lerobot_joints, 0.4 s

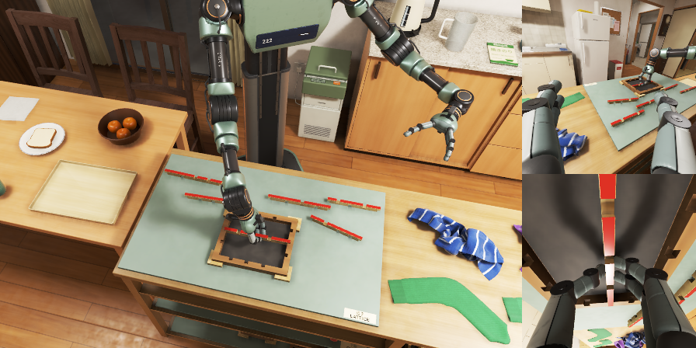R joints 40 8 39 24 -76 -161, 629 -256 42, 10 27 -96, -88 48 4, 6, tips 0 -11 145, 12 12 147, -12 12 147. L joints 17 40 65 122 -74 -1, 591 347 282, 52 -85 -11, -85 -52 1, 126, tips 0 75 145, 12 -74 147, -12 -74 147. Torso joints 826. Base. Camera 1278 -453 1290, -58 18 -80, 30 96 0
{"right_j1.pos": 40.4, "right_j2.pos": 8.2, "right_j3.pos": 38.9, "right_j4.pos": 23.5, "right_j5.pos": -75.8, "right_j6.pos": -161.0, "right_grip.pos": 5, "right_thumb_x.pos": 0.0, "right_thumb_y.pos": -10.9, "right_thumb_z.pos": 145.1, "right_index_x.pos": 11.5, "right_index_y.pos": 12.3, "right_index_z.pos": 146.7, "right_middle_x.pos": -11.5, "right_middle_y.pos": 12.0, "right_middle_z.pos": 146.6, "left_j1.pos": 16.5, "left_j2.pos": 40.0, "left_j3.pos": 65.5, "left_j4.pos": 122.3, "left_j5.pos": -73.9, "left_j6.pos": -0.7, "left_grip.pos": 100, "left_thumb_x.pos": 0.0, "left_thumb_y.pos": 75.1, "left_thumb_z.pos": 145.4, "left_index_x.pos": 11.5, "left_index_y.pos": -74.1, "left_index_z.pos": 146.5, "left_middle_x.pos": -11.5, "left_middle_y.pos": -74.1, "left_middle_z.pos": 146.5, "t1.pos": 826.1, "forward.pos": 0.0, "left.pos": 0.0, "turn_left.pos": 0.0}

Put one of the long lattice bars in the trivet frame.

{"right_j1.pos": 41.5, "right_j2.pos": 8.0, "right_j3.pos": 36.3, "right_j4.pos": 22.8, "right_j5.pos": -74.6, "right_j6.pos": -161.9, "right_grip.pos": 0, "right_thumb_x.pos": 0.0, "right_thumb_y.pos": -9.0, "right_thumb_z.pos": 144.1, "right_index_x.pos": 11.5, "right_index_y.pos": 10.3, "right_index_z.pos": 145.7, "right_middle_x.pos": -11.5, "right_middle_y.pos": 10.0, "right_middle_z.pos": 145.6, "left_j1.pos": 16.6, "left_j2.pos": 39.9, "left_j3.pos": 65.4, "left_j4.pos": 122.2, "left_j5.pos": -73.9, "left_j6.pos": -0.7, "left_grip.pos": 100, "left_thumb_x.pos": 0.0, "left_thumb_y.pos": 75.2, "left_thumb_z.pos": 145.4, "left_index_x.pos": 11.5, "left_index_y.pos": -74.1, "left_index_z.pos": 146.5, "left_middle_x.pos": -11.5, "left_middle_y.pos": -74.1, "left_middle_z.pos": 146.5, "t1.pos": 826.1, "forward.pos": 0.1, "left.pos": 0.2, "turn_left.pos": 0.0}
